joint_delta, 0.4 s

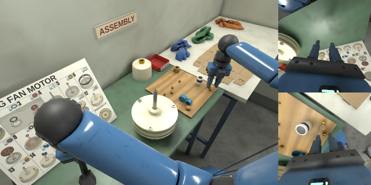R joints 18 -8 103 0 -95 -149, 370 -310 56, 0 0 -100, -76 -65 0, 27. L joints 23 3 112 7 -111 -50, 440 340 176, 13 -7 -99, 50 87 0, 34. Torso joints 788. Base. Camera 198 372 618, 51 -49 -71, -72 -70 -3

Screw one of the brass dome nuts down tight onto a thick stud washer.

R496501455496547496500 B500500500
